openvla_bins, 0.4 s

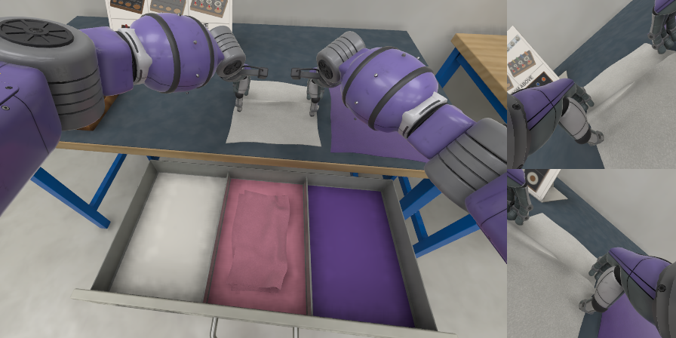R 167 -188 658, 3 57 82, 9 -82 56, 54, tips 15 12 124, 21 81 125, 4 81 125, -12 82 122. L -33 -205 673, -3 56 83, -16 82 -56, 56, tips 15 -11 124, 21 -82 125, 4 -83 125, -13 -84 122. Base. Head 6 54. Camera 1278, 0 -58 -81

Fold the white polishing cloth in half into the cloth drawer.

128 133 135 128 128 128 144 128 128 128 128 128 128 128 128 128 128 128 128 128 133 134 128 128 128 150 128 128 128 128 128 128 128 128 128 128 128 128 128 128 128 128 128
